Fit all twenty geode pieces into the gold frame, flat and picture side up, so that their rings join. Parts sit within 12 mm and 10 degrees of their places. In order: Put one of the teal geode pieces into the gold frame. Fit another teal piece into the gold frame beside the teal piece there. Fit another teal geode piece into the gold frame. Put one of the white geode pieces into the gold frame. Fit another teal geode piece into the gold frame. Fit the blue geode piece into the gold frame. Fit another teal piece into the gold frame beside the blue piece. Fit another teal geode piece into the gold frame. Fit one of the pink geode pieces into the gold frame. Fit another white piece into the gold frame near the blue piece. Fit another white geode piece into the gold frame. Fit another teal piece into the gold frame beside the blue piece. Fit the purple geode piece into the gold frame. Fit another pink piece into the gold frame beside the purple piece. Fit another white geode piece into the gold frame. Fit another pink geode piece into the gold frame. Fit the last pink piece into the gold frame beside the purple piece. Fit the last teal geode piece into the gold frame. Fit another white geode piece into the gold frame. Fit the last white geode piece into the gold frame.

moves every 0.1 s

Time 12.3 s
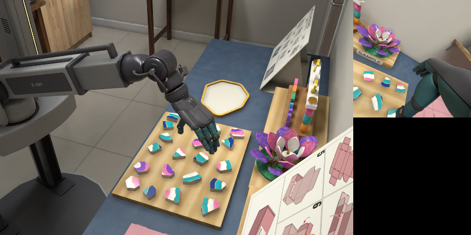C538 R515661431501600500583499444093t515490622i521603619m504605623r487605619l472601598e468619452

R500500499
R500498499
R500494499e500494500
R500488499e500487500
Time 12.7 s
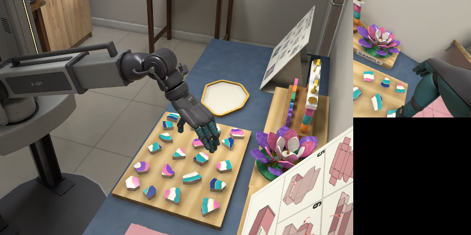C538 R515659431500600500583499444093t515490622i521603619m504605623r487605619l472601598e468618452

R500481499e500481500
R500476499e500476499
R500472499e500473499
R500474499e500474499
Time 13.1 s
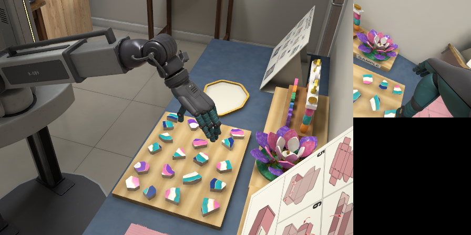C538 R515650432500600500583499444093t515490622i521603619m504605623r487605619l472601598e468609452

R500476499e500476500
R500478498e500478500
R500479498e500479500
R500481499e500481500
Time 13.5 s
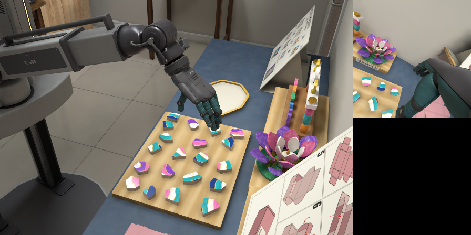C538 R515640431500600500583499444093t515490622i521603619m504605623r487605619l472601598e468599452

R500480499e500480500
R500478499e500478500
R500477499e500477500
R500477499e500477500
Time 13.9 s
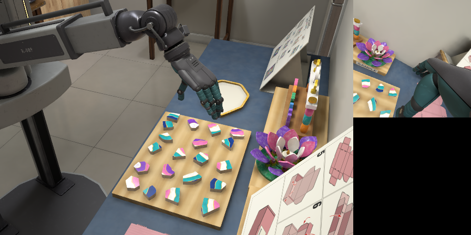C538 R515630432500600500583499444093t515490622i521603619m504605623r487605619l472601598e468590452

R500478499e500478500
R500478498e500478500
R500481498e500481499
R500484499e499483499
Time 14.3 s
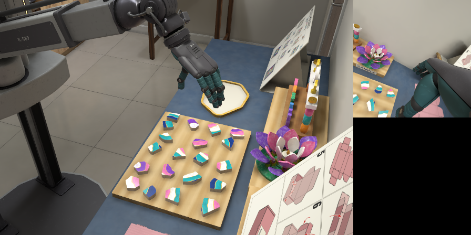C538 R515622431500600500583499444093t515490622i521603619m504605623r487605619l472601598e468581452

R500489499e500488501
R500494499
hold
hold
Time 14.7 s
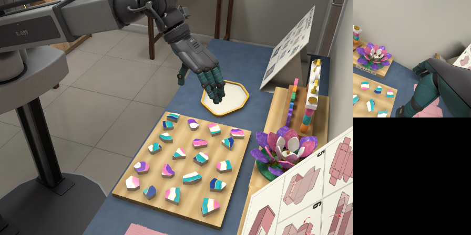C538 R515619431501600500583499444093t515490622i521603619m504605623r487605619l472601598e468578452

hold
Ri498500500m500487501r500495501l500499500
Ri496500500m500463495r500474502l501486506
Ri495500500m501441477r501442488l504458504
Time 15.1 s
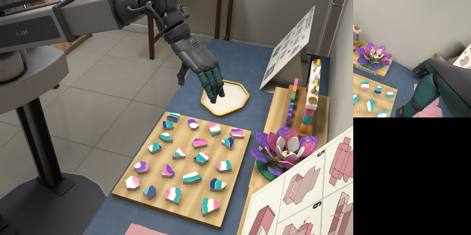C538 R515619431500600500583499444087t515490622i518603619m504580622r487589622l472594602e468578452

Rm502448467r503436465l508440486
Rm502468470r504455462l508448469
Ri499500500m501488483r503481469l506471471
Rm501496492r501496490l503492483
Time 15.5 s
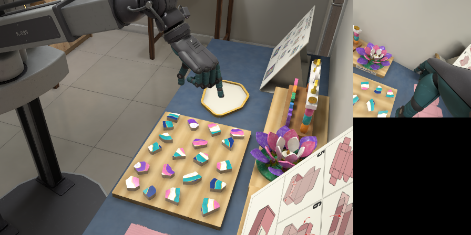C538 R515619431500600500583499444065t515490622i516603619m506537589r491532583l480534576e468578452

Rm500499497r500499497l502498493
R499502500500499500500t500503500i500497501r500499496l502499496
R499505503500496500500t500507500i500494502
R498510509500489500500t500510500i499492502
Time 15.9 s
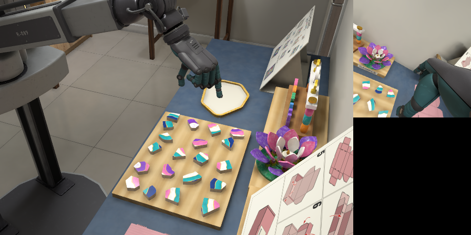C538 R515621433500600499585499448058t515495622i516599620m506537587r491531579l482532571e467579452

R496517517500480500500t500511500i500490502
R495524524501472500500t500511500i500490502r500500499
R494530530501467500500t500511500
R493535533501464500500t500510500i500495501
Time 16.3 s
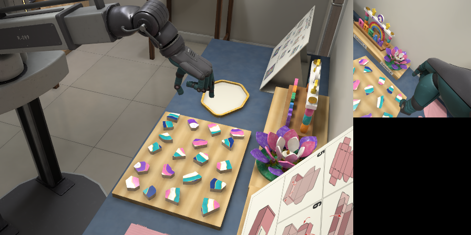C538 R512632444500600499599500487039t515508622i516589622m506537587r491531579l482532571e463587453

R493540534501463500500t500508500i500494501
R493544534501462500500t500506500i500492501
R493547534501462500500t500497500i500492500
R493549534501463500500t500498500i500489500m500499497r500499497l501500498
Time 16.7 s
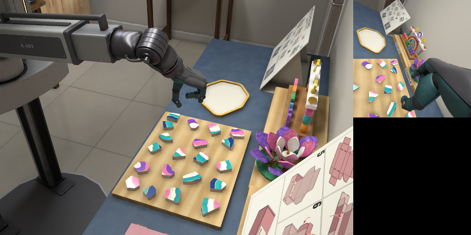C538 R509650458500600499592500540031t515512622i516579623m506537587r491531579l482532571e462602453

R493551535501462500500t500495500i499501500m500499500r500500499l501500500
R493551535501462501500t500501500i499501500m500500501
R493551534501462501500t500505500m500501501l500500501
R493549534501463501500
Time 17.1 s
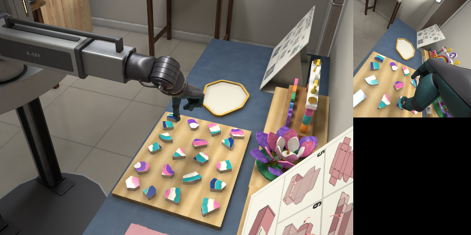C538 R506672473500600499558501581029t515514622i515579623m506536587r491531578l482532570e469619456

R493548535502463500500t500506499i500497500m500500499r500500499
R493545535502462500500t500500499i500501500m500500501
R493541534501462501500t500501500i500499500m500499500
R494536534500462501500t500505500i500494500m500499498r500499498l501500499
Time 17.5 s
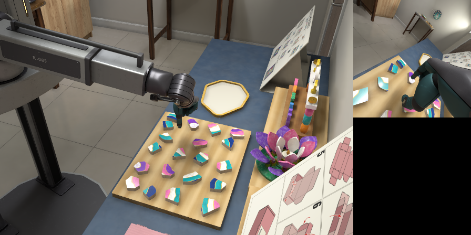C538 R504688486500600500515500599026t515516622i515578623m506536587r491531578l482532570e480635464

R493532535501462501500t501511498i501488499m500498496r500499496l502499496
R493525535501463501500t501514497i501487498m500498496
R493518534501462500500t500495501i500506500m500501502r500501501l500501502
R493511534501462500500
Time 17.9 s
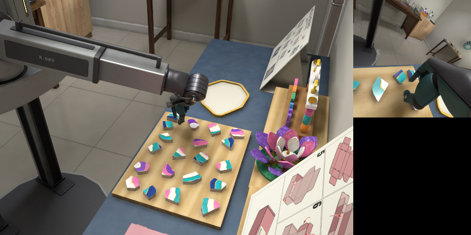C538 R501700503500600500455500589015t516523621i516571623m506535585r491531577l482531568e491645479

R493504534501463501500t499490502
R494501533501465501500
R495499529501468500500
R496499523500475500500
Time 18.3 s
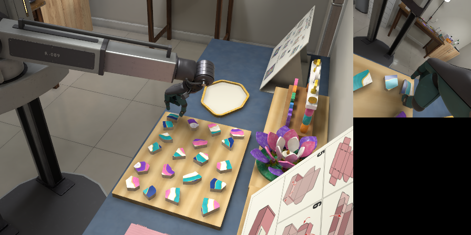C538 R498700516499600501418499557026t515517622i515578623m506536587r491532578l482532570e498646499

R497499515500483500500
R498500507500491501500
hold
hold
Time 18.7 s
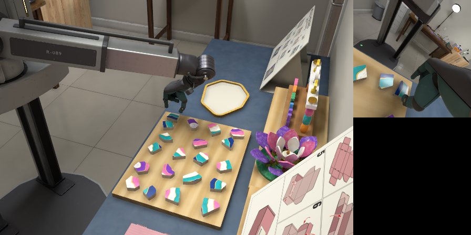C538 R497700519499600500412499547026t515517622i515578623m506536587r491532578l482532570e500646507

hold
hold
hold
R501500498
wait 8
R500504499
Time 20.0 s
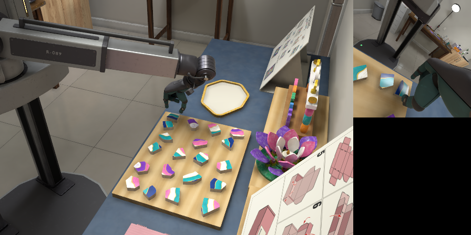C538 R497700519498600500412499547026t515517622i515578623m506536587r491532578l482532570e500646507

R500509499500500499500
R500512500
R500512500
R501511499
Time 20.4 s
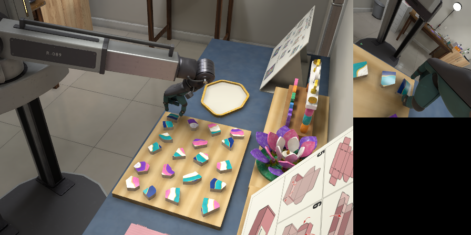C538 R497705520499600500412499547026t515517622i515578623m506536587r491532578l482532570e500650507

R500510499
R500508499
R500506499t500503500i500499500
R500504499t500507500i500495500
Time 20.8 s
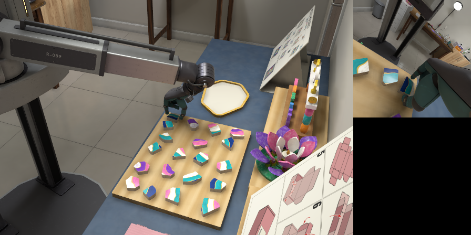C538 R498708519499600500412499547025t515517622i515578623m506536587r491532578l482532570e500653507

R500503499t500510500i500492500
Rt500510500i500489500
Rt500503499i500496500r500499499
Rt501507498i501491499m500499496r500499496l501500498
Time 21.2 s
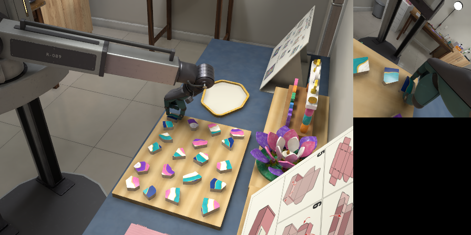C538 R498709519499600500412499547018t515522623i515574623m506536587r491532578l482532570e500654507

Rt501513496i502486498m500498496l501499496
Rm500498496r500499496l502499496
Rt501516496i501483497m500498496r500499496l502499496
Rm500498496r500499496l502500496
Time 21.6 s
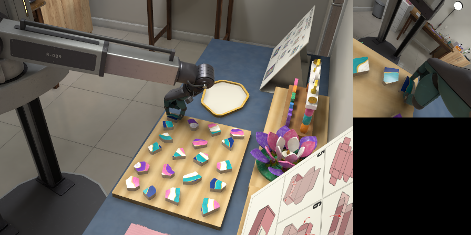C538 R498709520499600500412499547016t515523622i515573623m506534582r492530574l483531565e500654507

Rm500499496r500499496l501499496
Rm500499496r500499496l501499496
Rm500499496r500499496l500499496
R500499499m500499496r500499496
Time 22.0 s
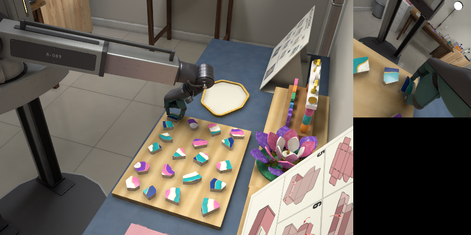C538 R498709520499600500412499547015t515523622i514572623m506533578r492529571l484530561e500654507

R500497499m500499496r500499496
R500494499m500499496r500500496l500501499
R502489500
R504486503500503500500m500500497r500500496l500501499
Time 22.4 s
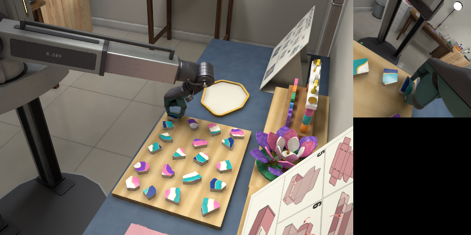C538 R498707520499600500412499547014t515523622i514572623m507532573r492529566l483531557e500652507

R510486510500510500500
R517487517500517500500
R526491526501525500500
R532495533501531500500
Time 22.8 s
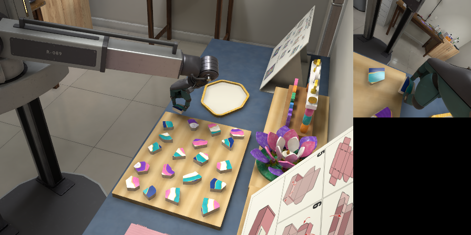C538 R504702527499600500425499566015t515523622i514572623m507532571r492528565l483531556e504648509

R535498536500534500500
R535499537500535499500
R535501537501535499500
R535502537501535499500
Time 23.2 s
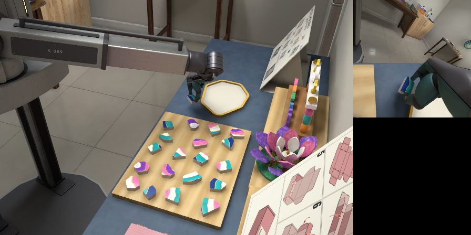C538 R519701543499600500465500594015t515523622i514572623m507532571r492528564l483531556e508647514

R535505536501534499500
R533508533501532498500
R526510528501526498500
R519509520501520499500
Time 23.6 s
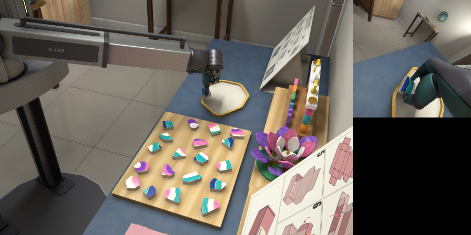C538 R532704557500600501509499600015t515523622i514572623m507532571r492528564l483531556e510650523

R511508511501512499500
R505506504
R501503500500501499500t500516496i503484498m500500499
hold
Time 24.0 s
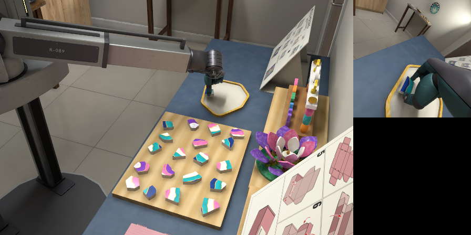C538 R535707560500600501519499598015t515523622i515572623m507532571r492528564l483531556e509652526

hold
hold
R500501499501503500500
R501503499501505500500
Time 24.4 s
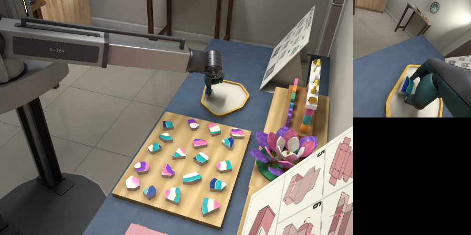C538 R535707560501600502521498598015t513523622i516572623m507532570r492528564l483531556e509653526

R501505499
R500506499
R499506499t503516496i501484497
R499506499
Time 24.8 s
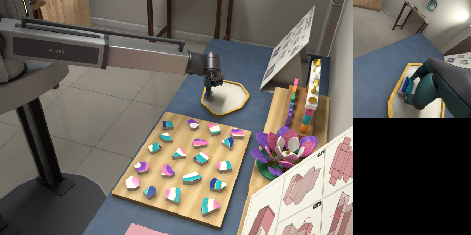C538 R535710560501600502523498597015t514523622i516572623m507532570r492528564l483531556e508655526

R498505500
R498503500t501512497i501488498
R499502499t500504499i501496500r500500499
Rt499500500i501500500r499500500
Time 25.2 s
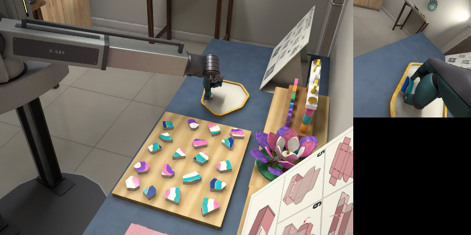C538 R535711560501600502523498597015t515522622i515573623m507532570r492528564l483531556e507656526

R500501499t499499500i501500500r499500500
Rt500499500i500501500r500500499
Rt500499500r501500500
Rt500497500i499503500
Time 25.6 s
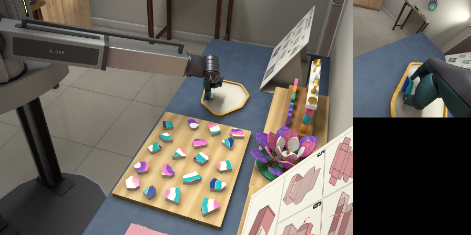C538 R535712560501600502523498597018t514521622i516575623m507532570r492528565l483531556e507657526

Rt501494500i500505500m500501505r500500503l500499504
Rt501496500i500504500m500501507r499501506l500500505
Rm500500509l499501509
Rm500502511l500501506
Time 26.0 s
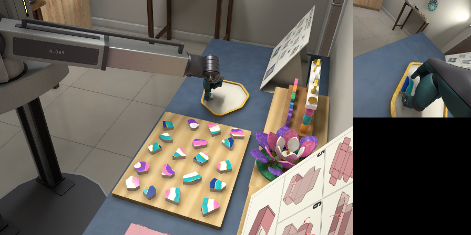C538 R535712560501600502523498597025t515516622i515579623m507533576r492529570l483531562e507657526

R500499499m500501506r500501503l500500506
R500496499r500501503l500500505
R500493498t500497500i499503500m500501503r500501503
R499489492500501500500r500501503
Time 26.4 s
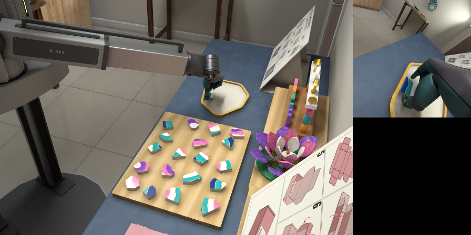C538 R534710560501600502523498597026t515515622i515580623m507534583r492530575l482531568e507656526

R498486484500502500500i500502500r500501503l500501502
R496483469500503500500m499501502l500501502
R494483456500504500500m499502501
R492486445500504501500
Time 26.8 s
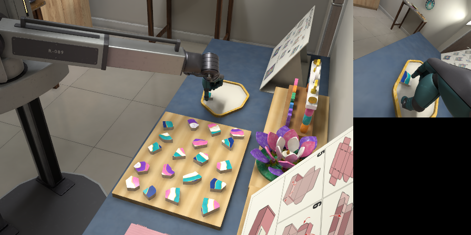C538 R533704549501600502528498596031t515513622i515582623m506535586r492531578l482532570e504650516

R492490439499505501500m500501501
R492494436499505500500
R491497436499505500500
R491499436499505501500
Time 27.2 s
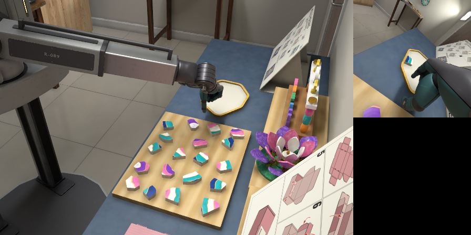C538 R529701523501600501534499594031t515513622i515582623m506536587r492531578l482532570e498647495

R492500436499505501500
R492500436499505500500
R491500437499505500500
R491500436499506501500
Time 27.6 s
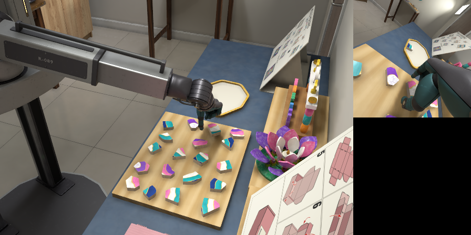C538 R526701497501600501541499591031t515513622i515582623m506536587r492531578l482532570e493647473

R492501436499506501500
R492501439499505500500
R492502443499504500500
R494503454499504501500
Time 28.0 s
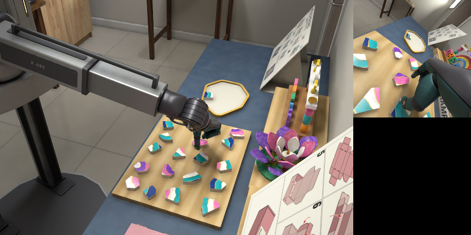C538 R522702471500600500548500588031t515513622i515582623m506536587r492531578l482532570e489647452

R496505467499503501500
R497506482
R499505493
hold
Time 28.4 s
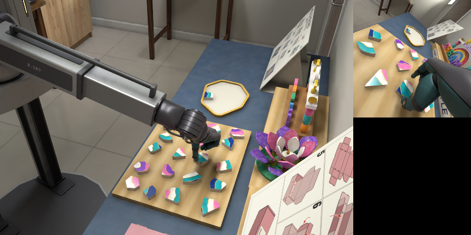C538 R521704462500600499550501586031t515513622i515582623m506536587r492531578l482532570e488649445

hold
R500500499
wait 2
R499503499
R499506498
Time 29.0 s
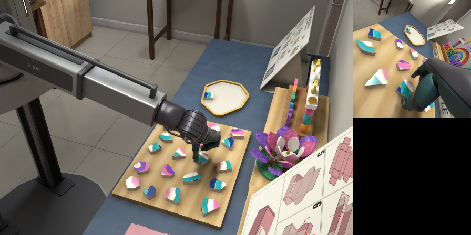C538 R521705462499600499550501586031t515513622i515582623m506536587r492531578l482532570e488650445

R499508498
R500508499
R500507499
R500506499t501502500i500501500
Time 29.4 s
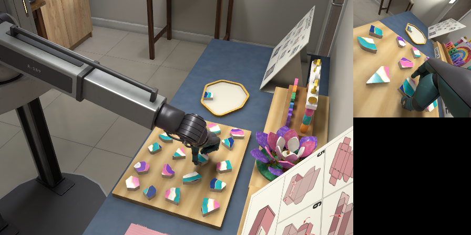C538 R521708462499600499550501586031t515513622i515582623m506536587r492531578l482532570e488653445

Rt501505500i500498500
R500502499t500508500i499494500
Rt500510500i500491500
Ri500491500
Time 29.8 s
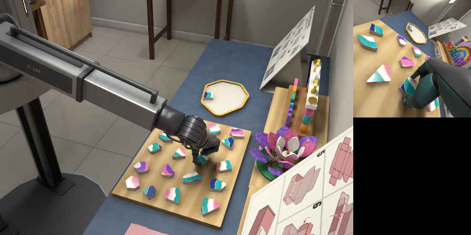C538 R521709462499600499550501586023t515519622i515578623m506536587r492531578l482532570e488654445

Rt500496499i500502500
Rt501501498i501497500m500499498r500499498l501500499
Rt501507498i501492500m500498496r500499496l502499497
Rt501510498i501489499m500498496l502499496
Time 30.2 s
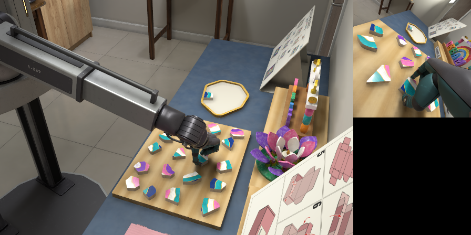C538 R521709462499600499550501586022t515519621i516577623m506535585r492531577l482531569e488654445

Rt501511498i501489499m500498496r500499496l502499496
Rt501518497i501483498m500498496r500499496l502499496
Rm501498496r500499496l501499496
Rm501499496r500499496l501499496
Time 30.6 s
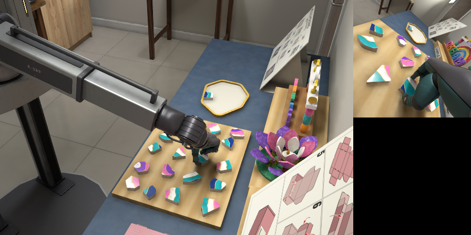C538 R521709462499600499550501586019t516520622i515576623m506533580r492530572l484530563e488653445

Rm500499496r500499496
R500497499m500499496r500499496l500500498
R500493501500501500500m500499496r500499496
R501489508500503500500
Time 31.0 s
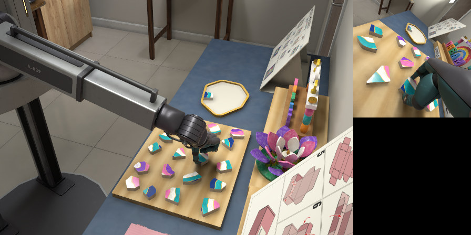C538 R521708462499600499551501586018t515520622i515576623m507532576r492529569l483529560e488652445

R503486519500505500500m500500497r500500496l501501499
R506485535500510500500
R509487550500514500500
R510492560501517499500t500516496m500501498r499500497l500501499
